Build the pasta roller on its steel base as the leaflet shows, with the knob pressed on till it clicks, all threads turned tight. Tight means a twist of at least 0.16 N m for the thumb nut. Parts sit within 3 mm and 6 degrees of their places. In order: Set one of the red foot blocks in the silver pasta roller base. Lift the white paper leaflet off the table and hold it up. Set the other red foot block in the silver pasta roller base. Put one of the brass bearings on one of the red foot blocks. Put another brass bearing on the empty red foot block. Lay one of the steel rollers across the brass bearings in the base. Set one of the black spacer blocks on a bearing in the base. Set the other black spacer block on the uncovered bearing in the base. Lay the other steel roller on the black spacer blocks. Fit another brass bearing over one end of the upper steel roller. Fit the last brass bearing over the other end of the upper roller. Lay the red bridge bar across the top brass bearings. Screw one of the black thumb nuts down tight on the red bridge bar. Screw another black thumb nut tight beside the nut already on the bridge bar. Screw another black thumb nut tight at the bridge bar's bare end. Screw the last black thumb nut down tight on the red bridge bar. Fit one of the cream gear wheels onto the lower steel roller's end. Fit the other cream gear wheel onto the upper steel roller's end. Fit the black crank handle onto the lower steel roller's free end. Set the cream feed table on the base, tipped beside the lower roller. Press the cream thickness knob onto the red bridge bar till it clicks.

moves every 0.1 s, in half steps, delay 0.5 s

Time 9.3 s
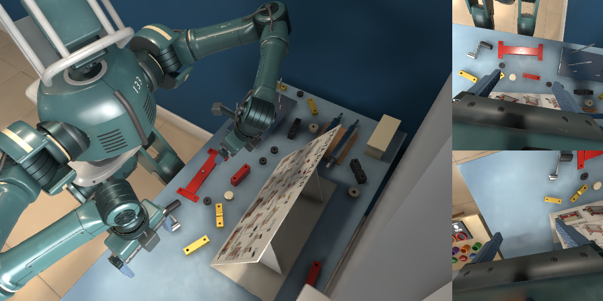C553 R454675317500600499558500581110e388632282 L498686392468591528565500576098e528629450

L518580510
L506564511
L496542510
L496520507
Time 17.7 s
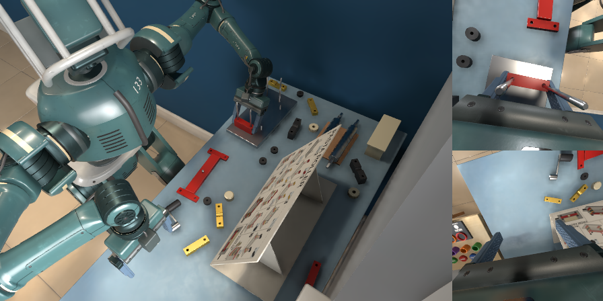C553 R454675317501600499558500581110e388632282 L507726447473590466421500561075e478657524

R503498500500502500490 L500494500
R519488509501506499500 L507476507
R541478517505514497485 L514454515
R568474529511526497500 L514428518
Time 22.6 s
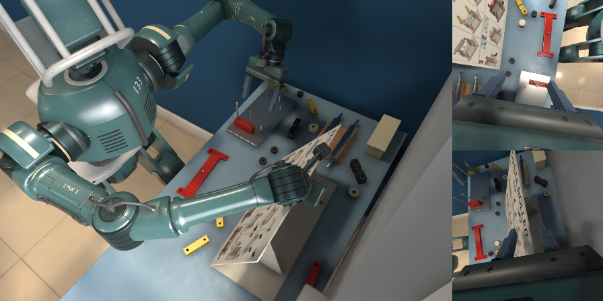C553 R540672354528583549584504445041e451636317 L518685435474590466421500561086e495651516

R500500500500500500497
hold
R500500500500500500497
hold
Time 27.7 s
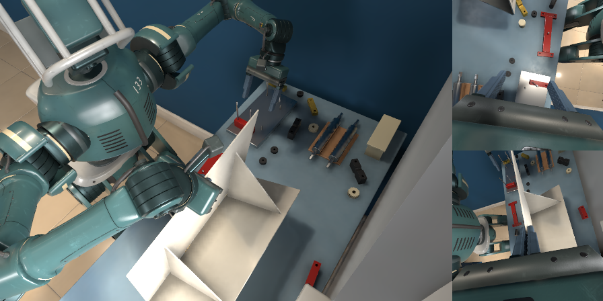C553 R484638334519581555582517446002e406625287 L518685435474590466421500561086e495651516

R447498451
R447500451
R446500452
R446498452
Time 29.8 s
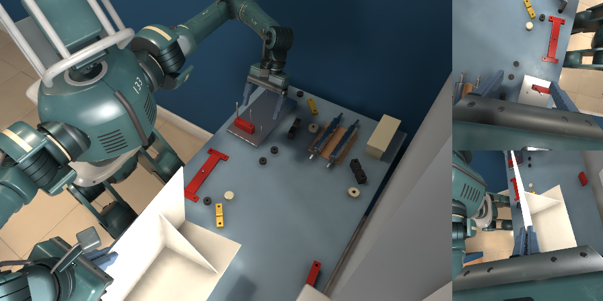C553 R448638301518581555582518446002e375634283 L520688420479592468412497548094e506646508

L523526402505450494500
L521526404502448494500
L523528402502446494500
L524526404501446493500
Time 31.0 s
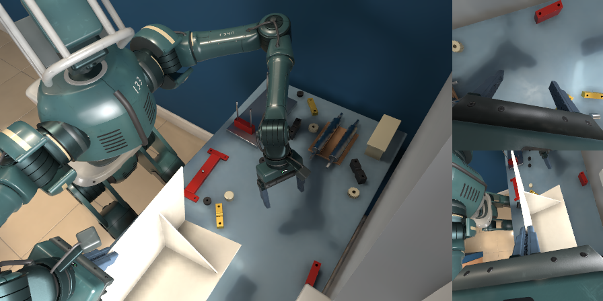C553 R448638301518581555582518446002e375633283 L534707356519595476417502444094e529637442

L522530415490472494500
L522530439494482495500
L519530466497490497500
R500498500 L512520487
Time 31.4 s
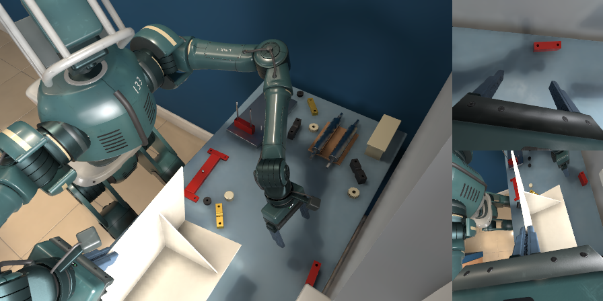C553 R448638301518581555582518446002e375633283 L538711337530593479437502422094e523641418

hold
hold
hold
hold
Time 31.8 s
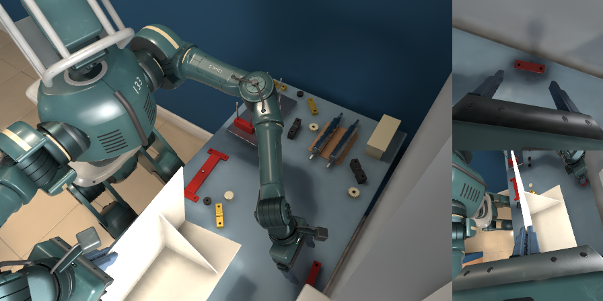C553 R448638301518581555582518446002e375633283 L542718321536591480452500412094e514650404

L510514498
L518528495
L518538492
L515538492499500499500
L514532494
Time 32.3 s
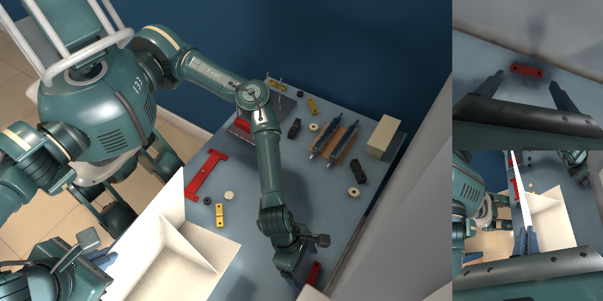C553 R448638301518581555582518446002e375633283 L543720320537591480453500412094e514650403

L510524495
L505512497
hold
hold
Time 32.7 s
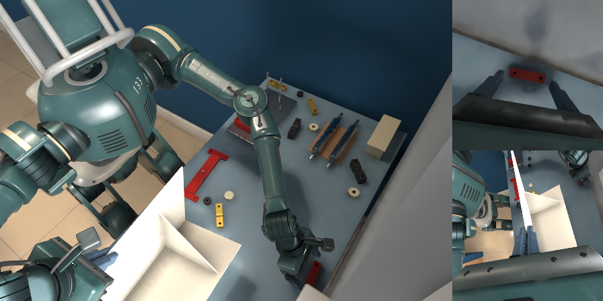C553 R448638301518581555582518446002e375633283 L546727319537591480453500412094e511656400

L499500501500500500471
hold
L500500500
hold
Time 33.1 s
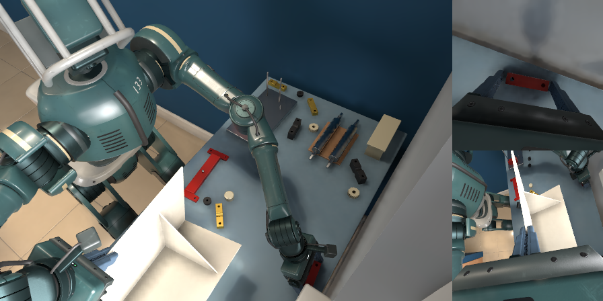C553 R448638301518581555582518446002e375633283 L548731318537590480453500412094e509659399

hold
hold
hold
hold
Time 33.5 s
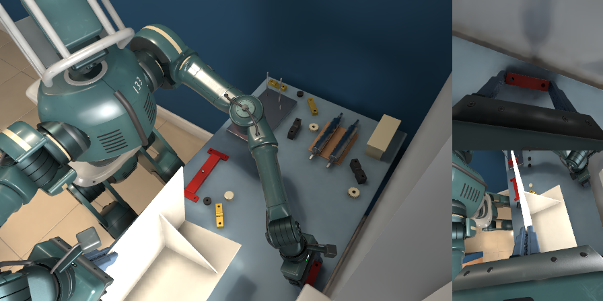C553 R448638301518581555582518446002e375633283 L548731318538590480453500412076e509659399

L499482513500498500500
L498464533501494501500
L495458565500488503500
L491466594500484506500
L491472607500480506500
L491474610500476506500
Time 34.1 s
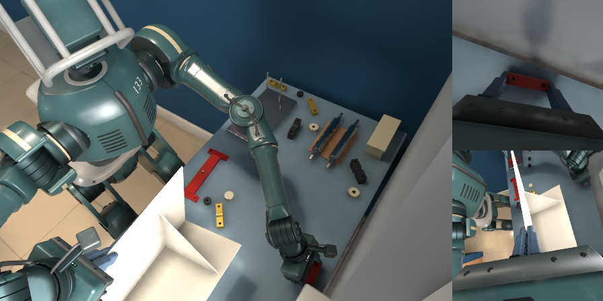C553 R448638301518581555582518446002e375633283 L548731318537591480453500412075e510658400

L490476611502474507500
L490476611502474507500e525464584
L490476611502472504500
L490476611502470504500
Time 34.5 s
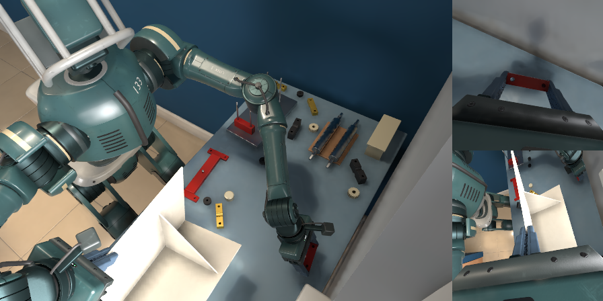C553 R448638301518581555582518446002e375633283 L546722337537591484464498407075e522648417

L490476611503468505500
L490476611503468505500
L490476611502468504500
L490476611501466501500
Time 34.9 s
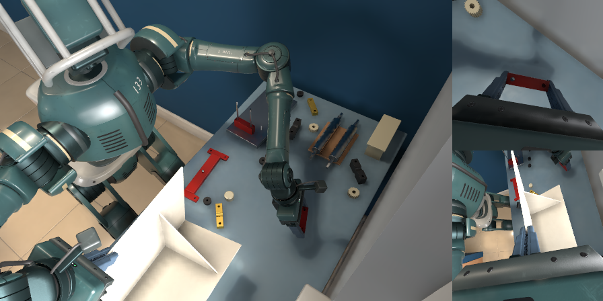C553 R448638301518581555582518446002e375633283 L544717358536593490480498402075e528640436

L490476611501466501500e485486589
L490476611503466503500
L488476610504466501500
L490476611504466498500
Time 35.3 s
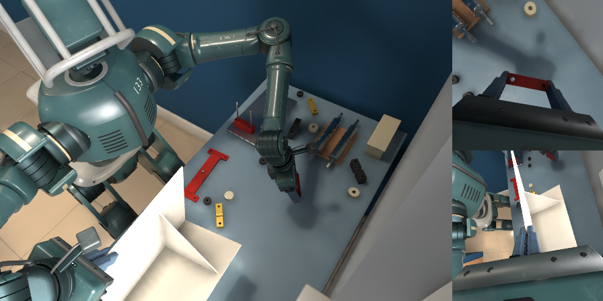C553 R448638301518581555582518446002e375633283 L541711385534594501506498400075e529637456

L491476610503468497500
L490476611503468497500
L490476611504468498500
L491474610504470498500
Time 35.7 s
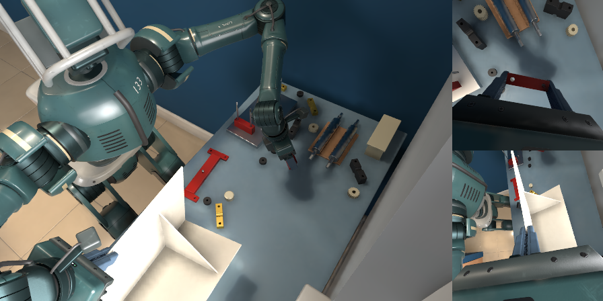C553 R448638301518581555582518446002e375633283 L539706409532594510531500405075e525635476

L491474610504472496500
L490476611504472496500
L490476611504474496500
L491476610504476496500
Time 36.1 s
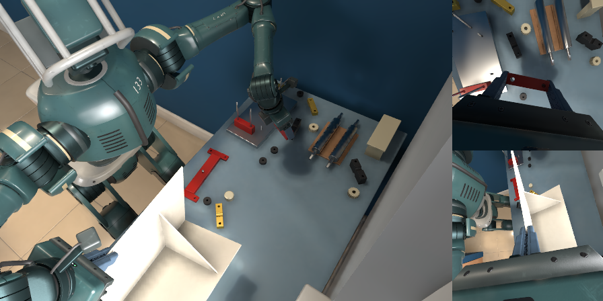C553 R448638301518581555582518446002e375633283 L537702431530594518550500414075e515640497

L489478608504478496500
L490482601504480496500e414534539
L493496577503486497500e431510530
L496510550e450492520
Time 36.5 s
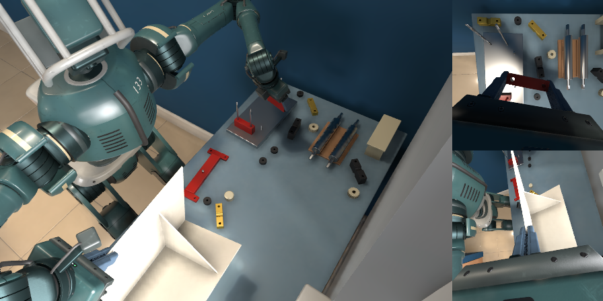C553 R448638301518581555582518446002e375633283 L534696457528592527569500428075e497651514

L500510524503498500500e476496508
Le496498502
hold
L499500501
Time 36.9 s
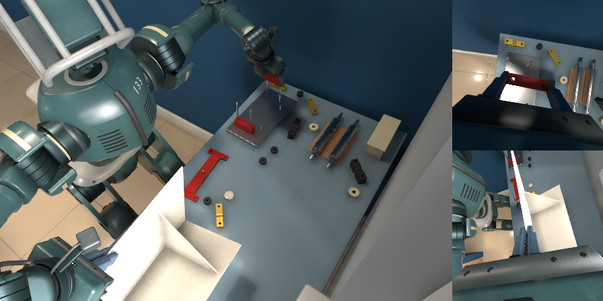C553 R448638301518581555582518446002e375633283 L532693478527591532579499438075e479658523

hold
hold
L507508507504500498500e503486500
L516518512508498499500e511478499
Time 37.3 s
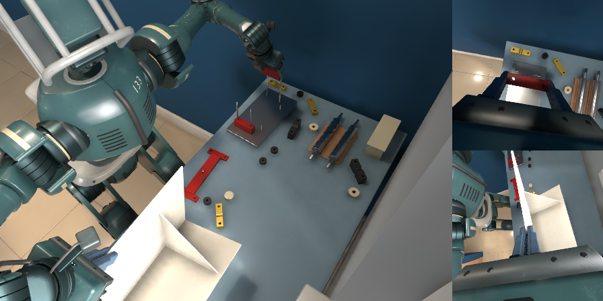C553 R448638301518581555582518446002e375633283 L532694481527591533579499439075e477657524

L515520510508498499500e513484498
L507518507506500500500
L502520504
L502526504
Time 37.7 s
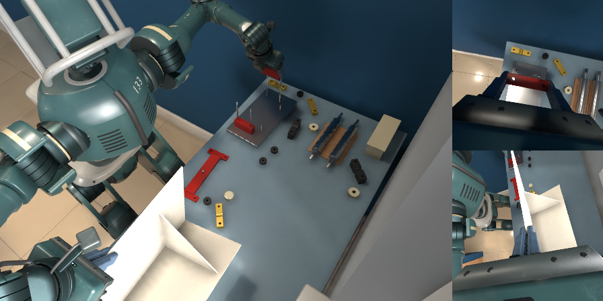C553 R448638301518581555582518446002e375633283 L533695482527590534579500439075e476656525

L501530501
L501534501
hold
hold
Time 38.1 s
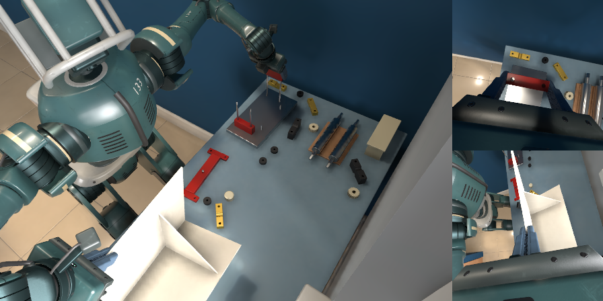C553 R448638301518581555582518446002e375633283 L534697483528588538579501439075e478654524

hold
L503530503
L503528503
L503516505
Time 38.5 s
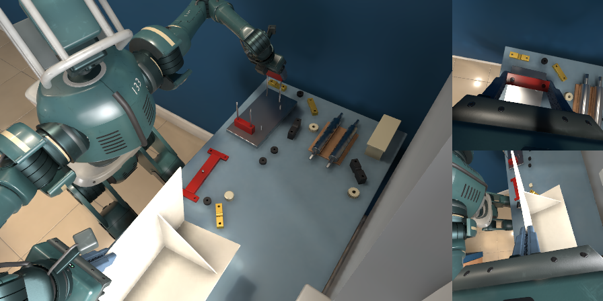C553 R447638301519581555582518446002e375633283 L534697483529587540580501440076e478653524

L502506507
L502504504
L500504503
L500504500
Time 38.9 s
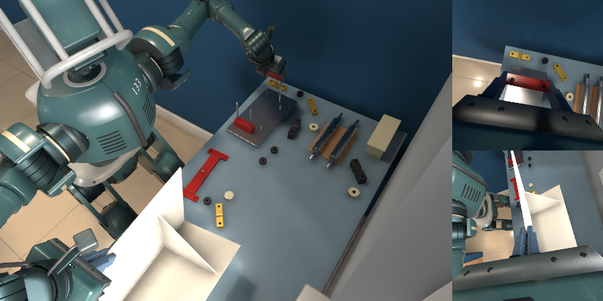C553 R447638301519581555582518446002e375633283 L534698483529587540580501440076e479653524

L503504500
hold
L504504501
L506504502
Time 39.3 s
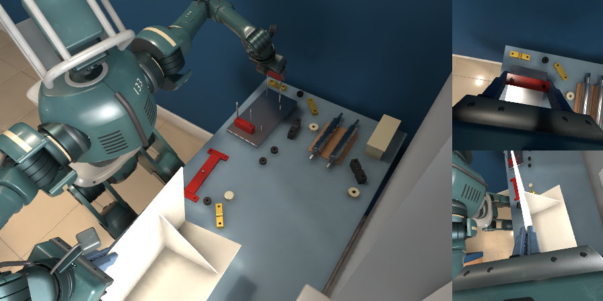C553 R448638301518581555582518446002e375633283 L534698483527588538579502439076e478654524

L504504504
L502504504
L500504506
L498504506
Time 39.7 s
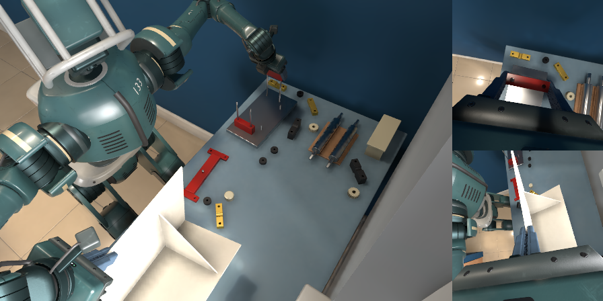C553 R448638301518581555582518446002e375633283 L534698483527588539580502439076e479653524

L496506504
L495504503
hold
L497502500
